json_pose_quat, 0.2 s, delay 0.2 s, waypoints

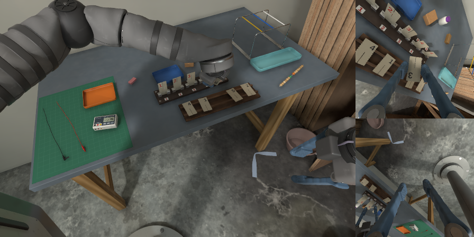R 490 -252 181, 15 21 -97, -89 -39 -22, 44. L 714 89 116, 53 25 -81, 84 -13 52, 35. Camera 205 -152 609, 45 39 -80, 58 -81 -7
{"right": {"position": [0.490, -0.252, 0.181], "rotation": [0.131, -0.834, 0.536, -0.004], "gripper": 0.044}, "left": {"position": [0.714, 0.089, 0.116], "rotation": [0.096, 0.691, 0.652, 0.296], "gripper": 0.035}}

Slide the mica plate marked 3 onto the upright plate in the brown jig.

{"right": {"rotation": [0.130, -0.834, 0.536, -0.004]}, "left": {"position": [0.715, 0.121, 0.134], "rotation": [0.208, 0.596, 0.742, 0.225], "gripper": 0.024}}
